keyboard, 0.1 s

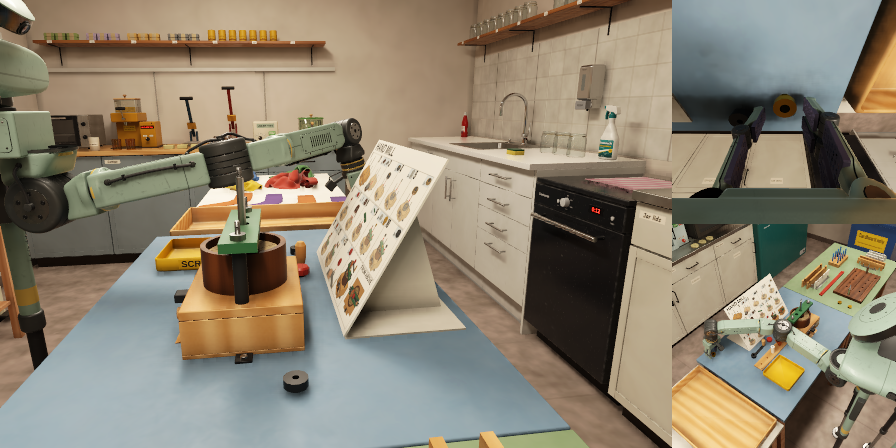R 83 301 1206, 26 97 3, -13 0 99, 48. Base. Camera 337, 0 25 97, 100 1 0

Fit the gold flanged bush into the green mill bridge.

> x24
